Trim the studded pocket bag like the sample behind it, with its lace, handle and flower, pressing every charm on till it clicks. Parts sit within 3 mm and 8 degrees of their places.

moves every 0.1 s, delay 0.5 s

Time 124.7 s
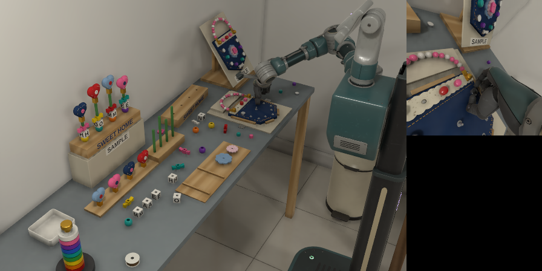C535 R555784720499600500503500600012t518528606i518565608m507545564r490543556l478541552e631711717

Rt500502500i500495500
R500500499t500502500
R500501498t500503500
R500503498t500503500
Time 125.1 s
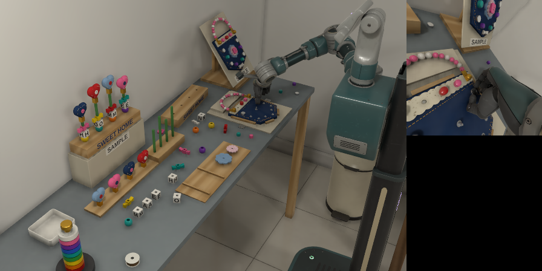C535 R555783720499600500503500600008t517530606i518563608m506543573r490541565l479539559e632711717

R501505499t500500499i500498499
R501509499t501503498i501495497m500501498r500500498l500501499
R501512499t500499499i500499499m500501500r499500500l500501500
R501515498t501503499i501497499m500500499r500500499l500500499
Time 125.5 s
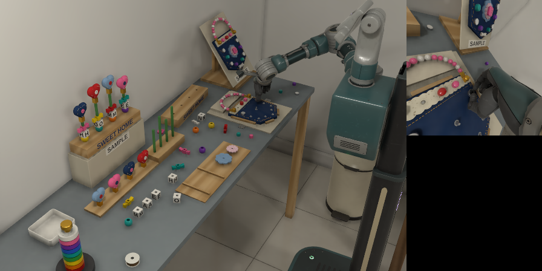C535 R555781720499600500503500600001t517534607i518558609m506543574r490540566l479539560e632710717

R501518498t501504499i501496499m500500497r500500497l501500497
R502518498t502507498i501493498
Rt502508498i501492499m500500497r500500497
Rt502507499i501492499m500500497r500500497l501501498
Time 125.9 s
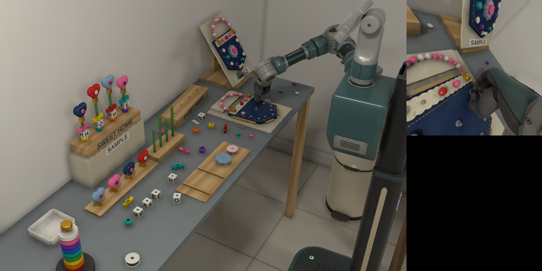C535 R555783720499600500504500600000t517536605i519556607m506543574r490540565l479539559e632711717

Rm500500497l501501498
R501514497i500494500l500500498
R501506497t501503501i499497501m500500501r500500501l501500500e498498500
R500496496t500497504i498503504m500500504r500500502l500500503e499495500
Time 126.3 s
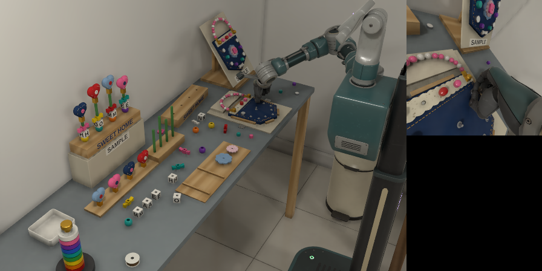C535 R555784720498600501504499600000t517539602i520553603m506543571r490540563l479539557e632712717

R499487492499498498500t500488505i497512505m500500506r500501505e501494501
R497479486500496499500t500489503i498514504m500500505l500499502e500493500
R492479473501491500500t500491502i498510502l500500502e493492499
R486486460501486500500t500496500r500500502l500500502
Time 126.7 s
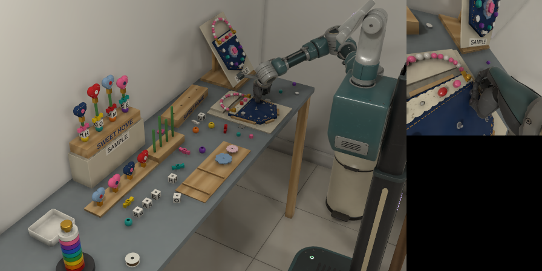C535 R555785720498600501504499600000t518541601i522552602m506544567r490540560l479540554e632712717

R482493452500484500500l500500502
R481497450500483500500
R482499449500483500500e471499494
R482500449499483500500e469498492
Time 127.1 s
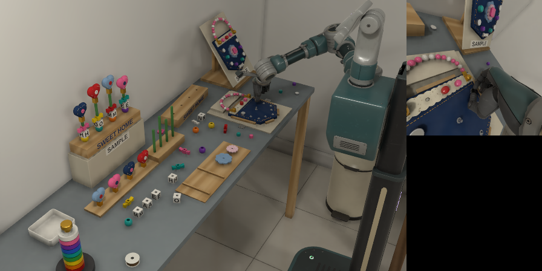C535 R554780718500600499501501600006t518532606i519562608m506543573r490541564l479540557e631710717

R482500449499482500500e468499490
R482501450500482500500e469502490
R483502453500484501500e469502488
R484505457500486501500e471502488
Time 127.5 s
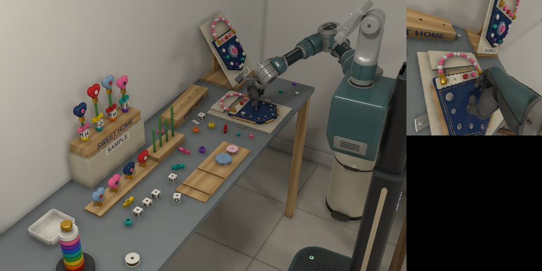C535 R546776700500600500479500598011t518528606i518566608m506543574r490541566l479539559e622709716

R487508465500488500500
R491511474500491500500
R495512485499495500500
R498511493
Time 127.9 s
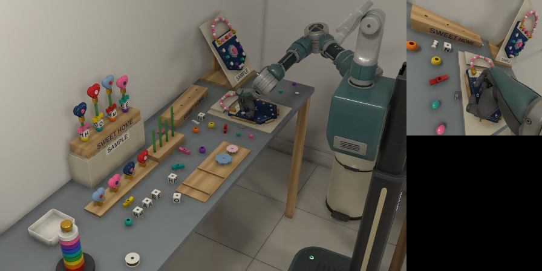C535 R538776679500600500455500589012t518528606i518566608m506543574r490541566l479539559e608708713

R500506497500499500500
hold
hold
hold
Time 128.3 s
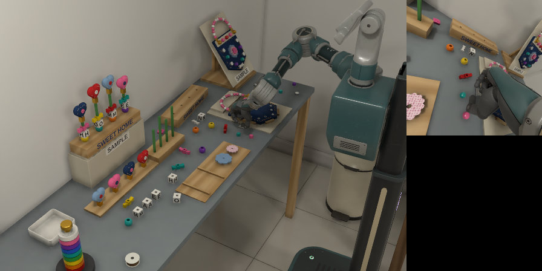C535 R532780664500600500440500580012t518528606i518566608m506543574r490541566l479539559e597710708

R501506500
R500512500
R500514500
R500512499
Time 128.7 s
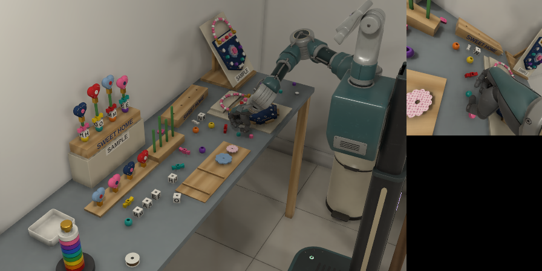C535 R532783662500600499438500579012t518528606i518566608m506543574r490541566l479539559e596712707

R501509498
R501506498
R500503499
hold
hold
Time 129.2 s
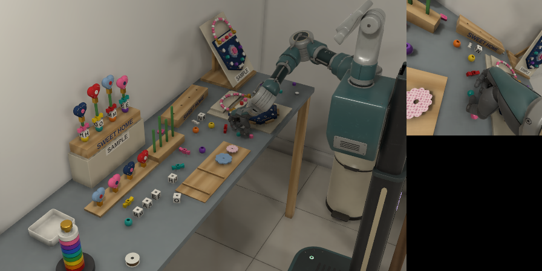C535 R531787663500600499438500579012t518528606i518566608m506543574r490541566l479539559e596714707

Rt500503500i500497499
Rt499505500i500495499
Rt500504500i501495500
Rt500503500i501495500
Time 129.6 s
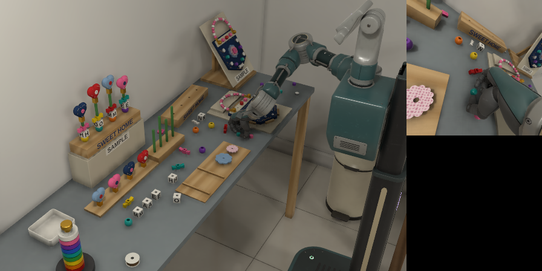C535 R532790663500600499438500579012t518528606i518566608m506543574r490541566l479539559e596716707

Ri500495500
Rt500498499i500499499
Rt500501498i500498498m500500499r500500498l500500499
Rt501504497i501496497m500500497r500500497l500500497
Rl501500497
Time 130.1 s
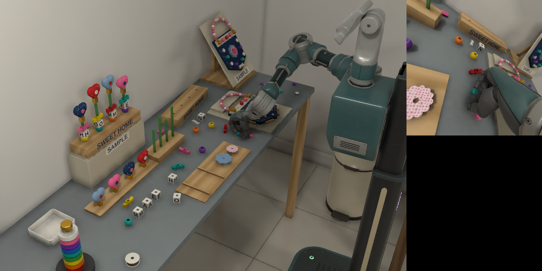C535 R531790663500600499438500579006t517532606i518562608m506543574r490541566l479539559e596716707

Rt500505498i501494498m500500497r500500497
Rt500504499i501495499m500500497r500500497l501501498
Rt500502499i501496499m500500497l500500498
R501499499t500501499i500497499m500500497r500500497l500500498
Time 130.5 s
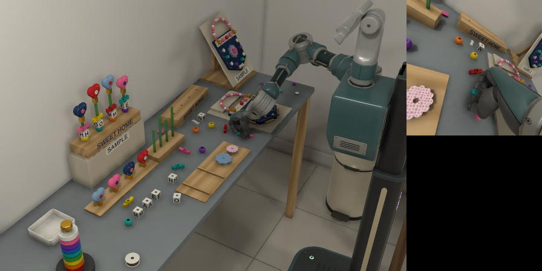C535 R531790663500600499438500579005t517531606i518560607m506543574r490541566l479539559e596716707

R501494499r499501498l500501498
R503487501m500501498e504490503
R509483508500495500500m500501499e517487509
R517484517500490500500e534486517
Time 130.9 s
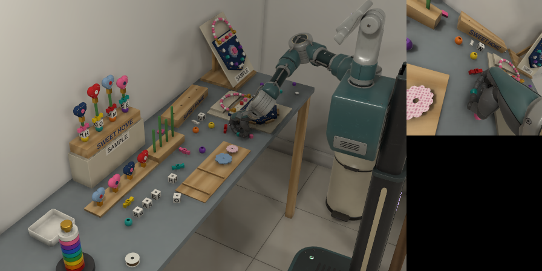C535 R531790663500600499438500579004t518533606i518560608m506543570r490541562l479540556e596716707

R526487527500486501500e554489523
R531491533500483501500e568490522
R534493536500482500500
R535496537500481500500t500502499i501496498
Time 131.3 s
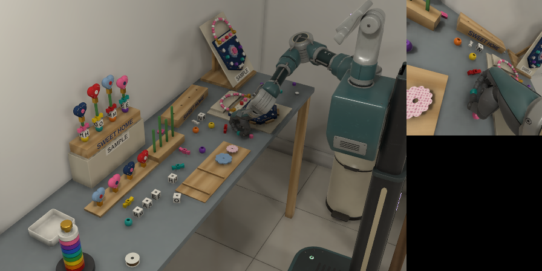C535 R532787663500600499438500579004t518533606i518560608m506544567r490541559l479541553e596714707

R534497537500481500500t500503499r500501499
R533497536500481500500t500503498i501495498m500500499r500501498l500500499
R530497533500483500500t500504498m500500498
R527497529500485500500t500505497i501494497r500501498l500501498
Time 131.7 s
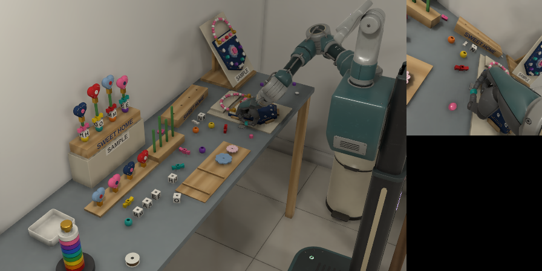C535 R542782674499600499425500566004t518533606i518560608m506544566r490541559l479541553e617709715

R522498524501487500500m500501498
R517499519501489501500t500506497i501493497
R511500512500493500500t500504498i501495498
R507502507500496500500t500502499i500496499m500499501l501499501
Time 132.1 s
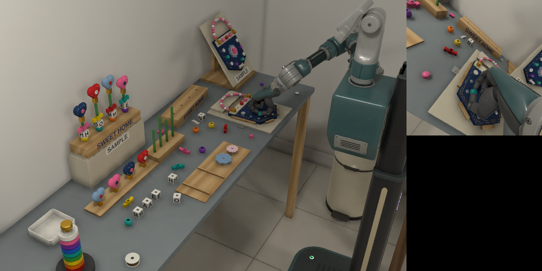C535 R556781689500600499410500543004t518533606i518560608m506544566r490542558l478541553e651709716

R503502502m500499502r500500501
Rm500499502r500499502l501499502
Ri501496498m500500502r500499502
hold
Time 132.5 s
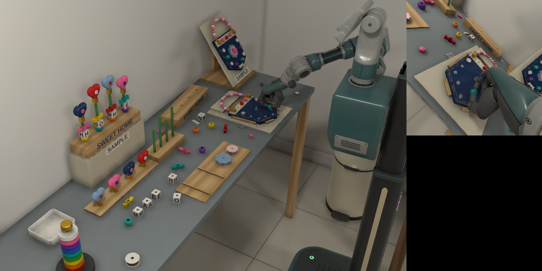C535 R566780700499600499403499524005t518533606i518560608m506545563r490543556l478542551e670711710

R501500499
R501503499501500499500
R501506498
R501507498501500499500
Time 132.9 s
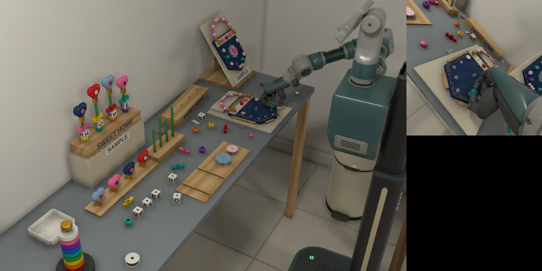C535 R568780702499600499402499521004t517533607i518559608m506544565r490543557l479541552e672711709

R501506499
R500504499
R500503498
R500502498
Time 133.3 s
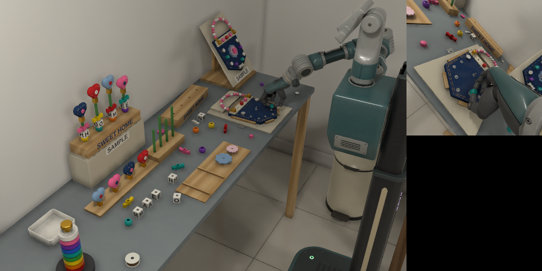C535 R568781702500600499402500521004t517532607i518559608m506544566r490542559l479541553e672711709

Rt500503498
Rt501504498i501495498
R501501499i501494497m500500499r500501499l500500499
Rt501505498m500500498r500501498l500501498
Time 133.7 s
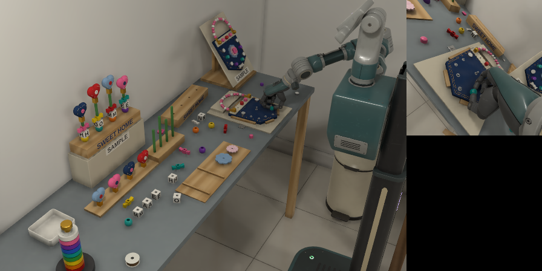C535 R568784702501600500402500521004t517533607i518559608m506544566r490542559l479541553e671711710

R500500499t501506498i501493497m500500497
Rr500501498
hold
Rm500501499
R500500499
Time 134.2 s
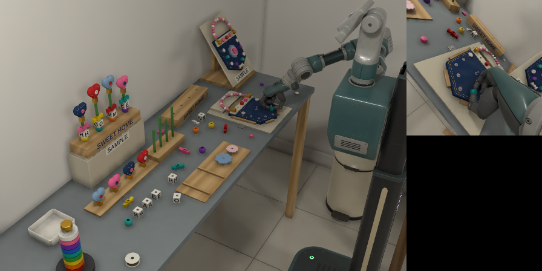C535 R568784702500600500402500521004t517533606i519560608m506544566r490542559l479541553e671711710

hold
hold
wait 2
Rt500503499i500497499
Rt500499500i500500501
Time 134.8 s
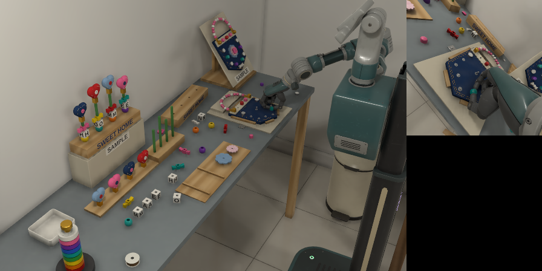C535 R568784702501600500402500521005t517533607i518559608m506545562r490543556l478542551e671711710

R501501499i500501500
Rt500498500i500502500
Rt500497500i500503499
Rt500496500i500504500
Ri500504500m500500501r500499501l500500501
R500499498t500499500m500499505r500498503l500499501
Rt500501500i499501500m500498507r500497504l501498505
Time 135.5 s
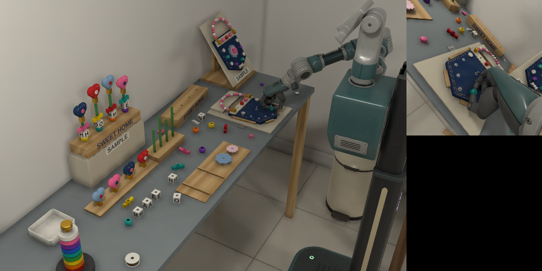C535 R568784702500600500402500521006t517532607i518560609m506545562r490543556l478542551e671711710

Rt500501500i499499499m500499508r500499506l501498508
R500494499t500505500i500494500m500499507r500499507
R501487499t500505500m500500505
R501488499i501495500
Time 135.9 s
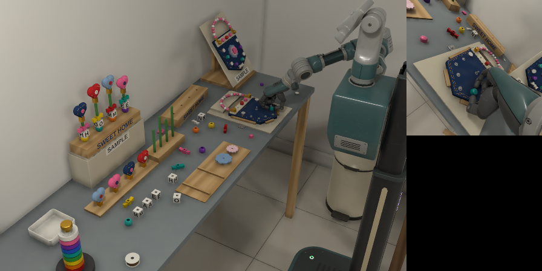C535 R568784703501600500402500521012t517528606i518564608m506545563r490543556l478542551e671711710

Rt500502500i501496500
R500501499
R500504499t500502500
R501508499t500503500
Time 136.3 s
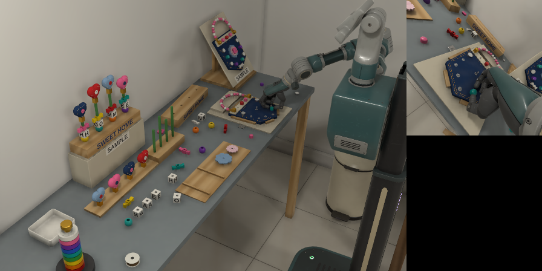C535 R568783702501600500402500521007t517531606i518562608m506543573r490540565l479539559e671711710

R501512498t500500499i500499499
R501515498t500502498i500495498m500500499r500500499l500500499
R501519499t501502499m500500497r500501498l500500498
R502519500
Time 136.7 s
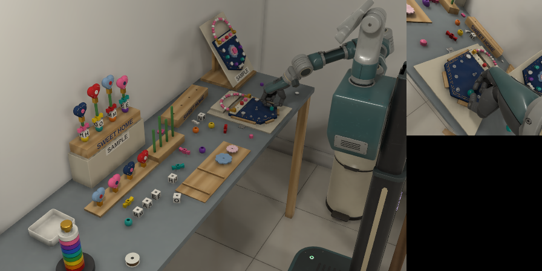C535 R568781703500600500402500521002t517534607i519557608m506543574r490540566l479539560e672711709

Rm500500498r500500498l500500498
R502518500m500500499
hold
hold
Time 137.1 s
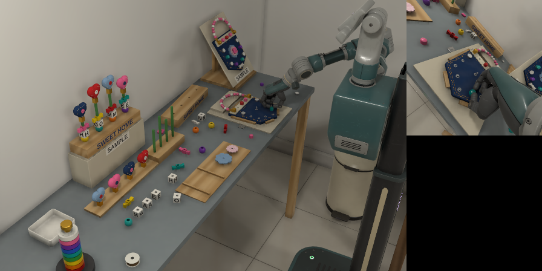C535 R568783702499600501402499521001t517535604i519558606m506544574r490540565l479539559e671711710

R502508499
R502499498t501500502i500496501
R498494493500499498500t501497503i500502502m500500502r500500502l500500501
R494492485500497499500t500494502i499507501l500500502
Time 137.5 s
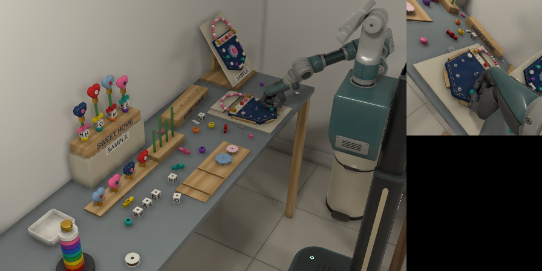C535 R568783702498600501402498521001t517535603i519558605m506544571r491540563l479539557e671711710

R486493473500494500500t500493502i499509501m500500502
R481497462500492500500t500496500m500500502r500500502
R477499457501490500500l500500501
R476500455500490500500e458495511
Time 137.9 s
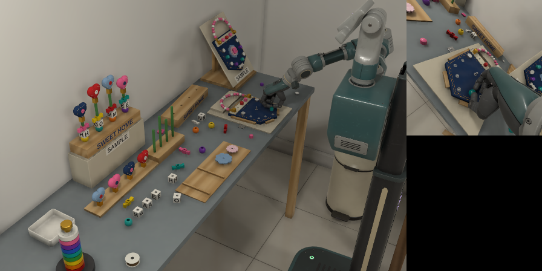C535 R568782702500600500402500521000t517535605i519556607m506544571r491540563l479539557e671711710

R476500455500490500500e455495509
R477500455500490500500e455495506
R479501458500490500500
R481501463500491501500
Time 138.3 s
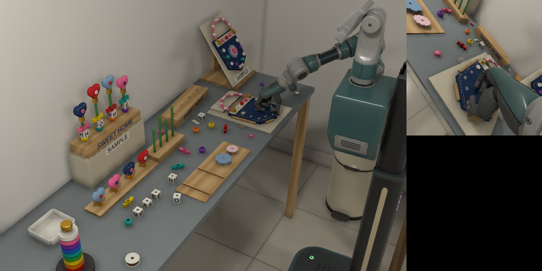C535 R562781690501600500401501512011t517528606i518565608m506543574r491540566l479539559e664710713

R484501469500493501500
R488502475500495500500
R492503483500496500500
R496504491
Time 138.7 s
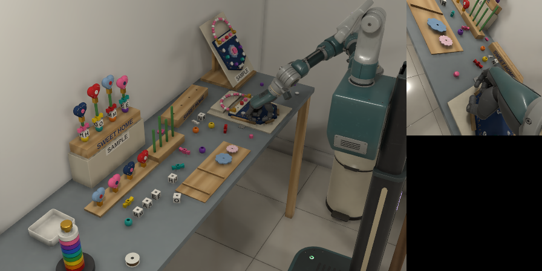C535 R551781672501600500400501497011t518528606i518565608m506543574r491540566l478539560e644709717

R499504496
hold
hold
hold
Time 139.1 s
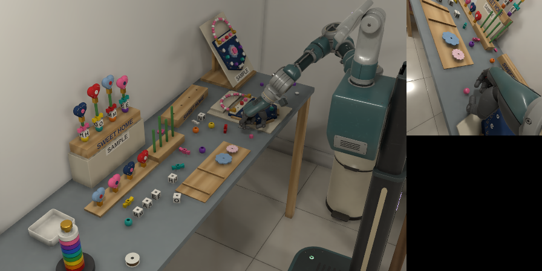C535 R544782660501600500401501487011t518528606i518565608m506543574r491540566l478539560e629709717

R500505500
R500511500
R501513499
R501512499499500501500
R500509499e500501500
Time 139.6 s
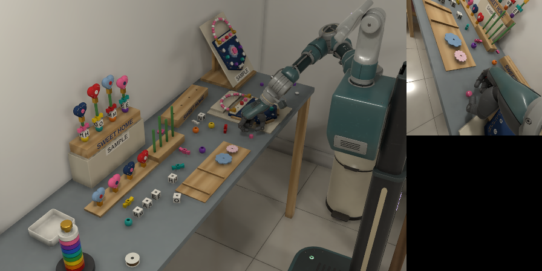C535 R543783659500600500401501486011t518528606i518565608m506543574r491540566l478539560e626710717

R500507499500500500500e498499500
Re499501500
hold
hold
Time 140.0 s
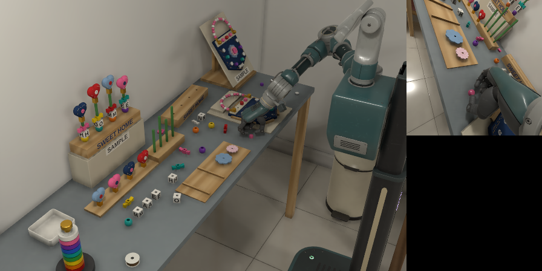C535 R543787659500600500401500486011t518528606i518565608m506543574r491540566l478539560e626712717

Rt500503500i500497500
Rt500505500i500495500
Ri501495500
Ri501495500
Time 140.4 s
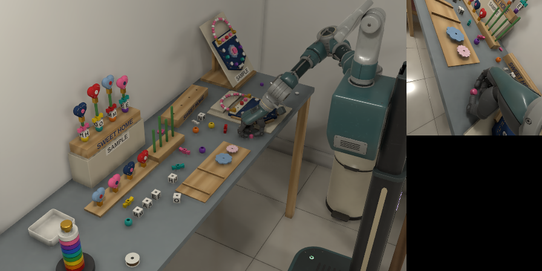C535 R543790659500600500401500486011t518528606i518565608m506543574r491540566l478539560e625713717

Ri501495500
Rt500499500i500498499
Rt500502498i500497497m500500498r499500498l501500498
Rt501505497i501496497m500500497r500500497
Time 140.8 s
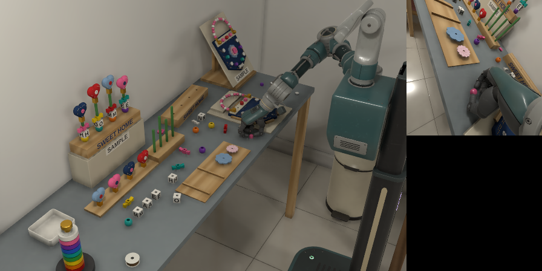C535 R543789659500600500401500486006t518532606i518562608m506543574r491540566l478539560e626713717

Rm500500497r500500497l501500497
Rt500506497i501493497m500500497r500500497
Rt500503498i500495498m500500497r500500497l500500498
Rt500502499i500496499m500500497r500500497l500500498
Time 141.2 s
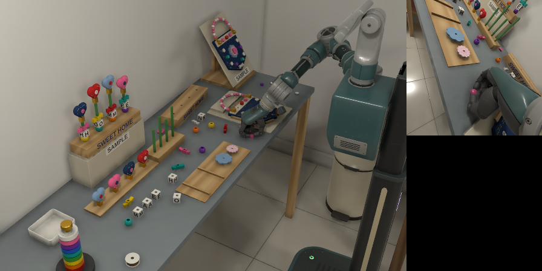C535 R543789659500600500401500486005t517531606i518559608m506543574r490540566l478539560e626713717

Rm500500497l500500498
R501494499r500501498l500501498
R500487500
R499479504500502500500
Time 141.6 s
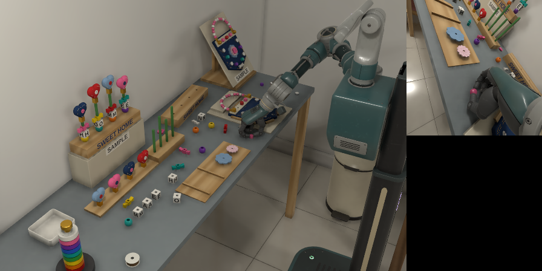C535 R543789659500600500401500486004t518533606i518560608m506544570r490540562l479539556e626713717

R497475511500504500500
R494476524500508500500
R491479535501512500500
R489486544500515500500e516493501
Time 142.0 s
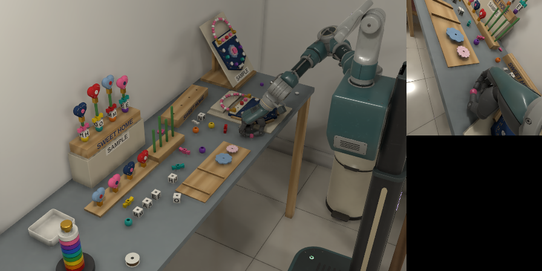C535 R543788659500600499401500486004t518533606i518560608m507544567r490540559l479540554e626713717

R488493549500517500500e511494500
R488498549500517500500
R488500546501516500500
R490501541501514500500
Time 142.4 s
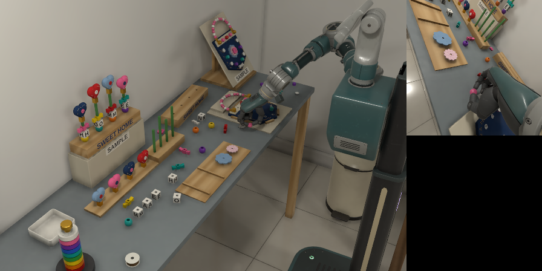C535 R542778667500600499400500494004t518533606i518560608m507544567r490541559l479540553e630708717

R492502535501512500500
R493503528500510501500i501496498r499501500
R494505521500508501500
R497507512501505500500
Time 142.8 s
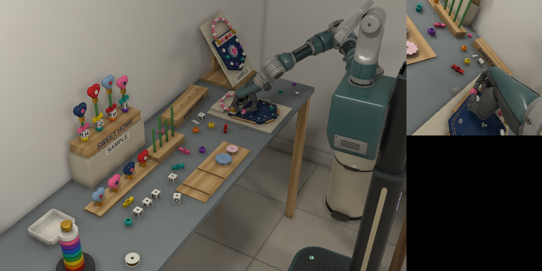C535 R537776688500600499402500518004t518533606i518560608m507544567r490541559l479540553e635706717

R499508505
R500505501
hold
hold
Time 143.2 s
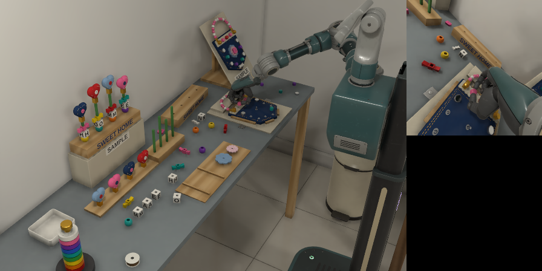C535 R534777702499600499406500534004t518533606i518560608m507544567r490541559l479541553e635707717

R501503499
R501506499
R501507499
R501505499
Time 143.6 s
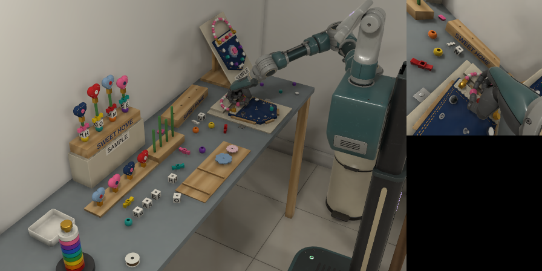C535 R533780705500600500407500537004t518533606i518560608m506544567r490541559l478541553e634708717

R500503499
R500503499
hold
Ri501495498m500501499
Rt500503498m500501498r500501499l500501499
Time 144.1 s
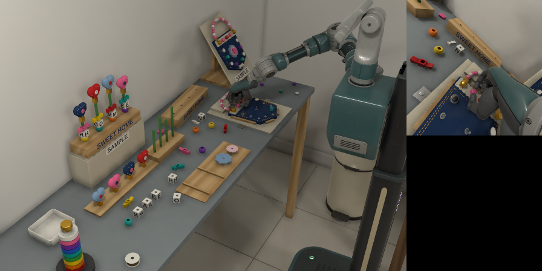C535 R533782705500600500407500537004t518533606i518560608m506544567r490541559l478541553e634709717

Rt500504498i501494497m500501498r500501498
R500500499t500505498m500500498r500501498l500501498
Rm500500498r500501498
hold
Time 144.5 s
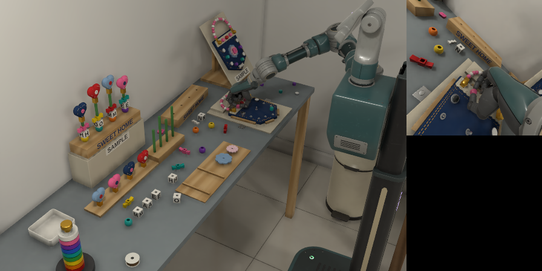C535 R533783705500600500407500537004t518533606i518560608m506544567r490541559l478541553e634709717

hold
R500499499
hold
hold
hold
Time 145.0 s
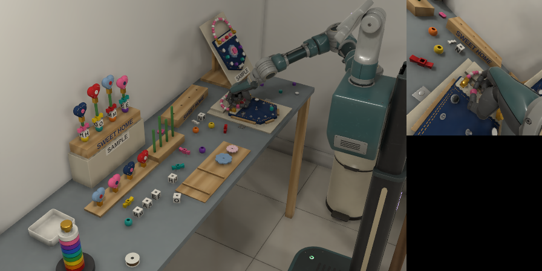C535 R533783705500600500407500537004t518533606i519560608m506545564r490543557l478542551e634709717

hold
R501500498t500502499i500497499
R502501498t500499500i500501500
hold
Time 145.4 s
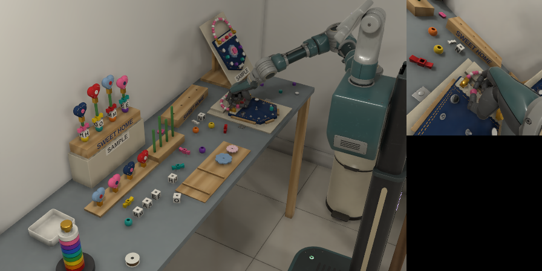C535 R533783705500600500407500537004t518533606i519560608m507545563r490543556l478542551e634709717

Rt500498500i500502500
Rt500497500i500502500
Rt500496500i500504500
Rt500498500
